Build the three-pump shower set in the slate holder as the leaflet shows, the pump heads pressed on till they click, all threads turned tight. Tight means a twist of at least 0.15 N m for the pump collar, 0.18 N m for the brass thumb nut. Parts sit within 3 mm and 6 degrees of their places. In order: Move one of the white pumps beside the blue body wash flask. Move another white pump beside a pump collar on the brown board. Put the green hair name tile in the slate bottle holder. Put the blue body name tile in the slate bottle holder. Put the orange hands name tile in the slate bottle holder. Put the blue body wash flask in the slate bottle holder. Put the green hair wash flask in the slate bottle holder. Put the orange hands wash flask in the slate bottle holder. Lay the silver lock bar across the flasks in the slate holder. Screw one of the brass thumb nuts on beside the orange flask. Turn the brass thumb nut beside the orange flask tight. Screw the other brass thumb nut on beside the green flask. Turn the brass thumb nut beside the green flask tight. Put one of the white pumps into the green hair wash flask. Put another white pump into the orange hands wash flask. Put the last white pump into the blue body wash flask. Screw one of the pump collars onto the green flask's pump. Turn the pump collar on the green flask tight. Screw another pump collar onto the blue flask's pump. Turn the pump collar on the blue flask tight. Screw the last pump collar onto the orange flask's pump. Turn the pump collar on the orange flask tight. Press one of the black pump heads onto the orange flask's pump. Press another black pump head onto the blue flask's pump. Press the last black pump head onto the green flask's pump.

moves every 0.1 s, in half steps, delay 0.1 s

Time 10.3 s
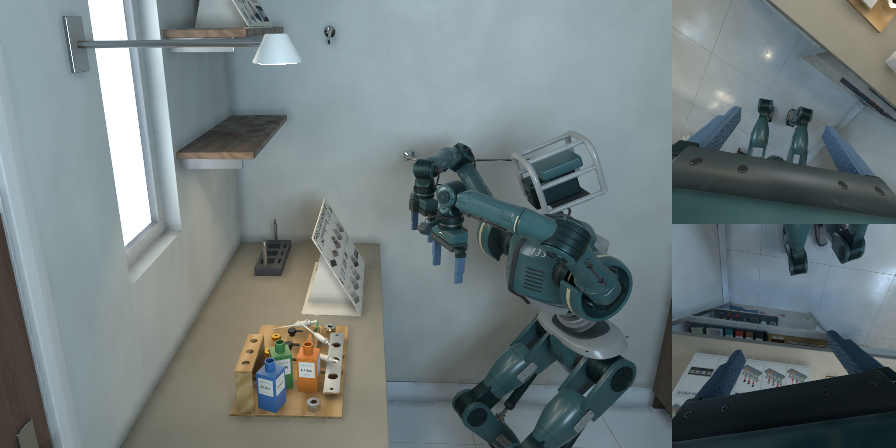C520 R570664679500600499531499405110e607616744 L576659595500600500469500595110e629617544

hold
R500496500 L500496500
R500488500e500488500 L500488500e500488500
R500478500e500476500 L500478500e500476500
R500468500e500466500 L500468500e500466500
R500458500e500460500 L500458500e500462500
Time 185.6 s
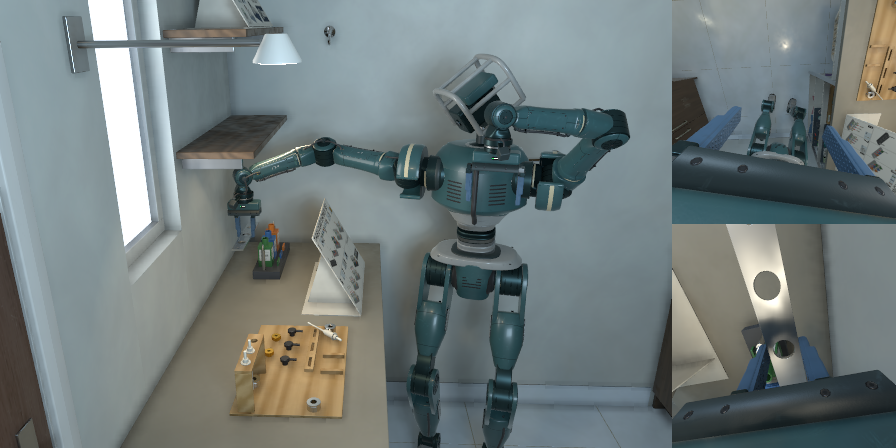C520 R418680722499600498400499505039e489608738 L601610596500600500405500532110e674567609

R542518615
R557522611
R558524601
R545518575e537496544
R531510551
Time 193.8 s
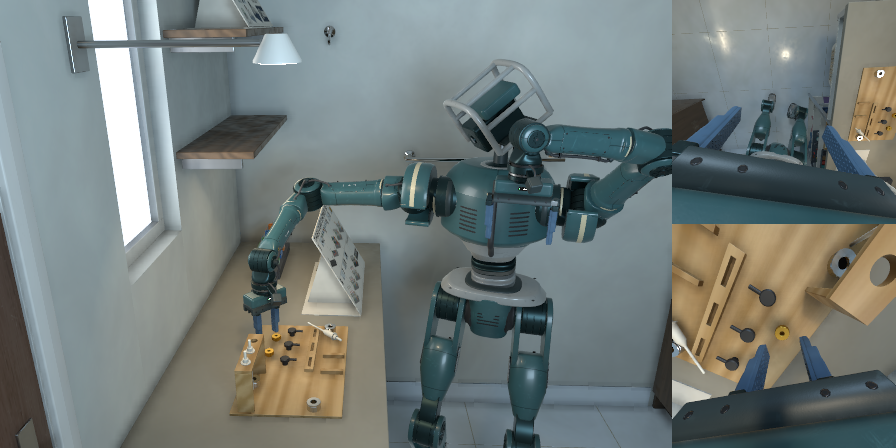C520 R453702589500600499426500433042e480622655 L599610531500600500405500532110e671567545

hold
hold
hold
hold
R500512502
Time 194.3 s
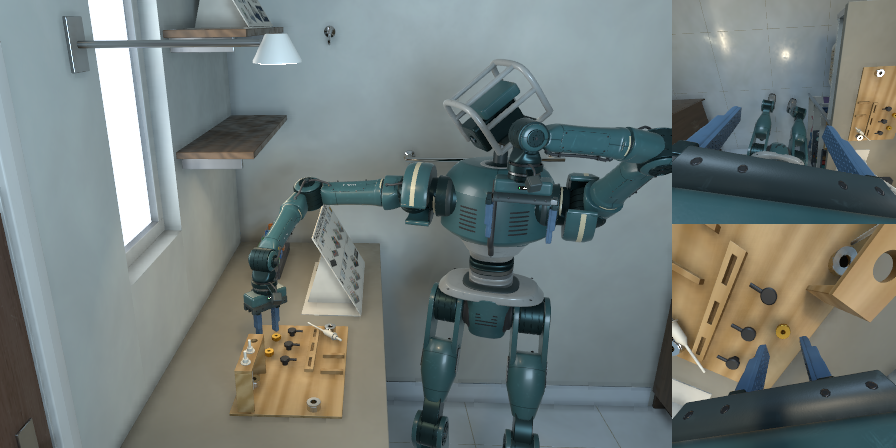C520 R453701590500600499426500433042e480622656 L599610532500600500405500532110e671567545

R500524502
R501530502
R499526504
R499516504
hold
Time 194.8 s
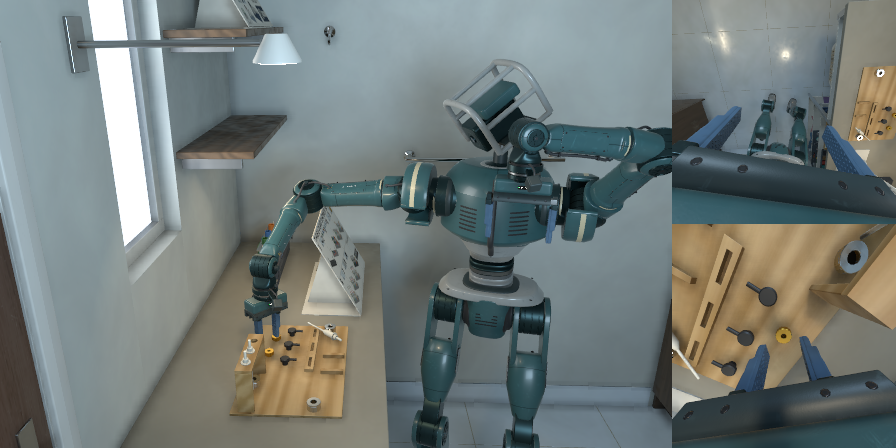C520 R453707591500600499426500433042e480623655 L599610532500600500405500532110e671567545

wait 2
R500500500
R500502500
R500508500
R500516500
R500528500
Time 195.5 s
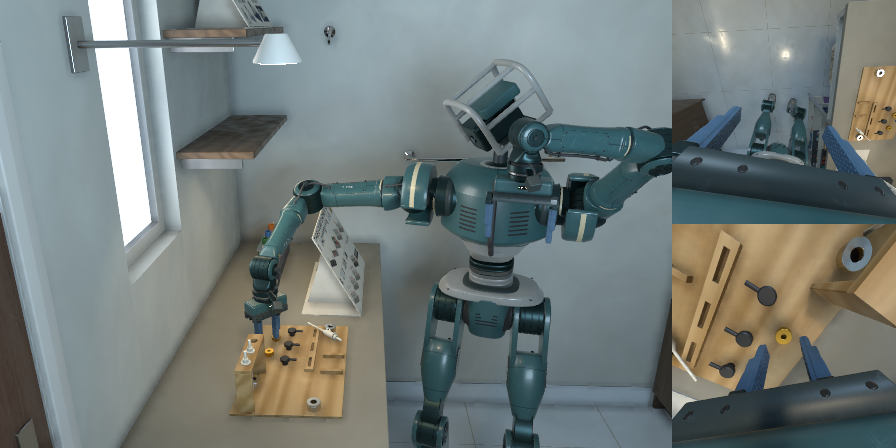C520 R453708591500600499426500433042e480624655 L599610532500600500405500532110e671567545

R500538500
R500540500
R500534500
R500524500
R500514500500498502460
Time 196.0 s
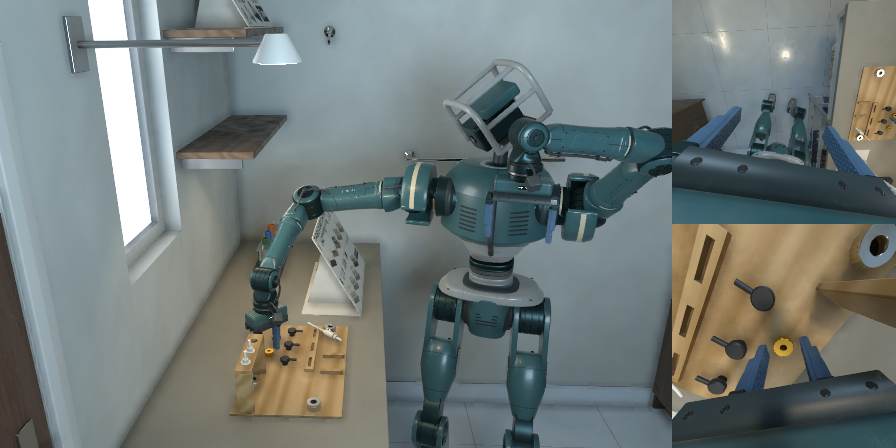C520 R453717591500600499426500433042e480628652 L599610532500600500405500532110e671567545

R500506500500498502460
R500500500500500500460
hold
hold
hold
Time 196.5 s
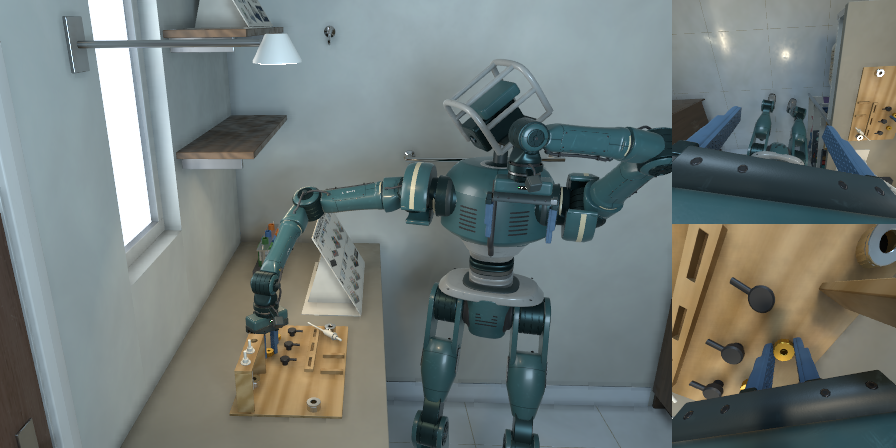C520 R453719591500600499426499433026e480628651 L599610532500600500405500532110e671567545

R500498500
R499490504
R499478514
R492458539500498500500
R488440565500496500500
R482428590500494500500
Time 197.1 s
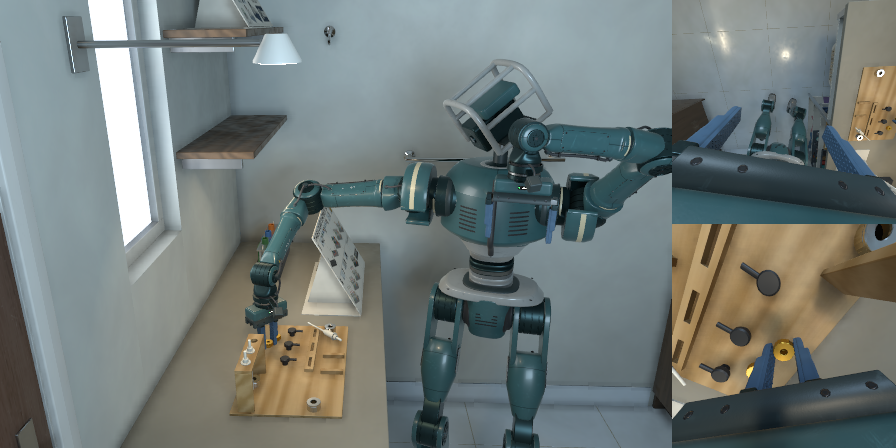C520 R452712596500600499427499432026e480624655 L599610532500600500405500532110e671567545

R481424604500494498500
R479422612500494498500
R479422612500494500500e541428568
R479422612500492500500
R479426612500492498500
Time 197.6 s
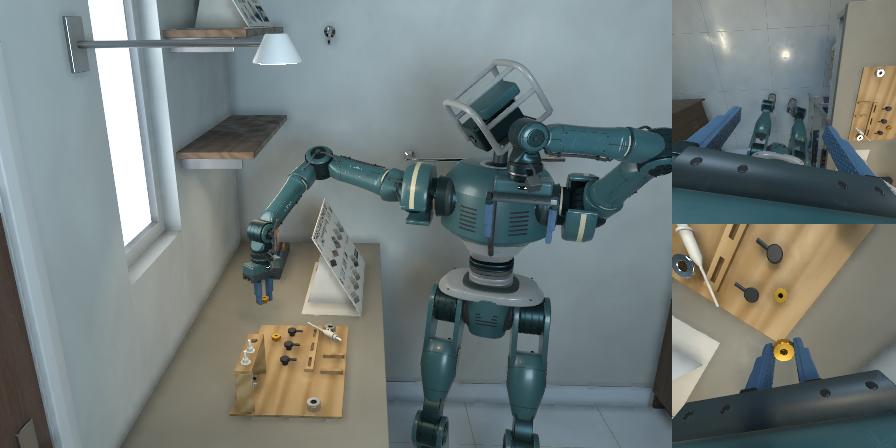C520 R447692625499600498430498428026e488602674 L599610532500600500405500532110e671567545

R478436614500494498500
R477450618502494500500
R476470624502492500500
R474488630500492500500e530502536
R474498632500492500500e525512533
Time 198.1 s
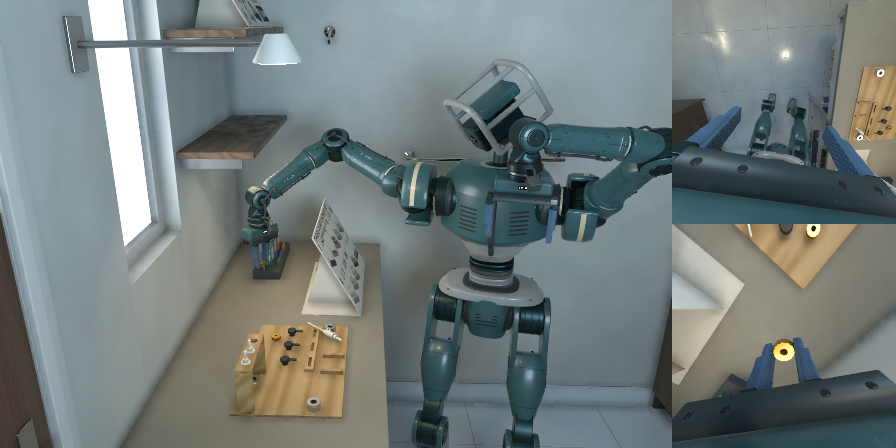C520 R441679657499600498436498423026e500591687 L599610532500600500405500532110e671567545

R474500632502492500500e518518527
R474500632502492500500e509524521
R474500632502492500500e504530516
R475500626500492500500e496538509
R478500614500494500500
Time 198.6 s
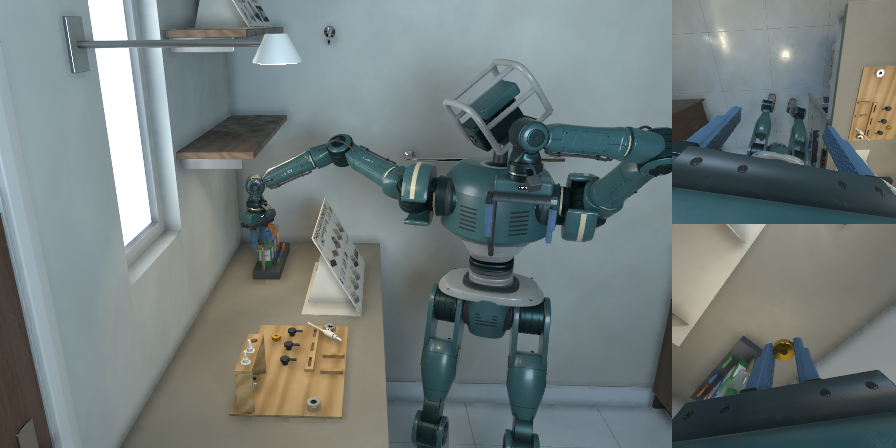C520 R434679693499600498441498419026e505597694 L599610532500600500405500532110e671567545

R483500586502496500500
R489500555502496500500
R494498525
hold
R500500500
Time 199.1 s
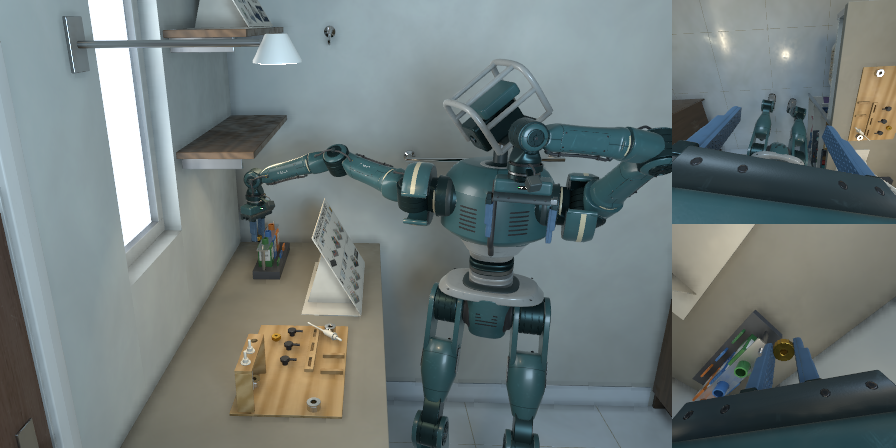C520 R430679709499600498444498417026e502605694 L599610532500600500405500532110e671567545

hold
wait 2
B497499500
B489497500
B479494500
R501500504500500500500 B467491500
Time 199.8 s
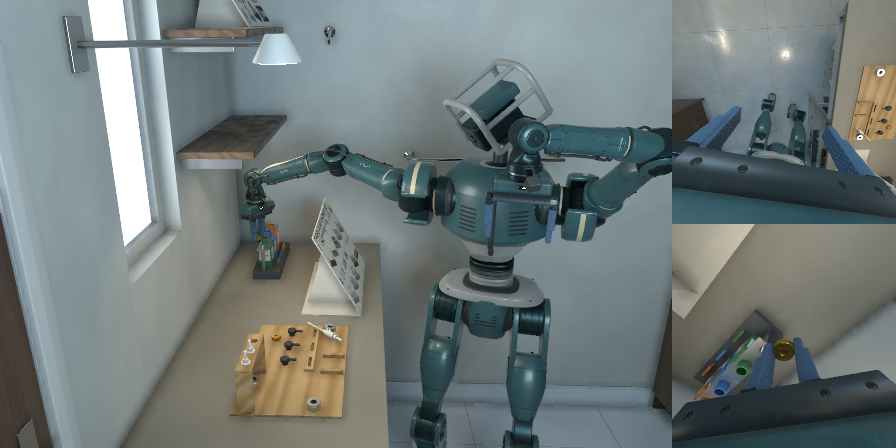C520 R430679711499600499444498417026e502605696 L599610533500600500405500532110e671567547

B457488500
B449486500
B444484499
B439482499
B436482500
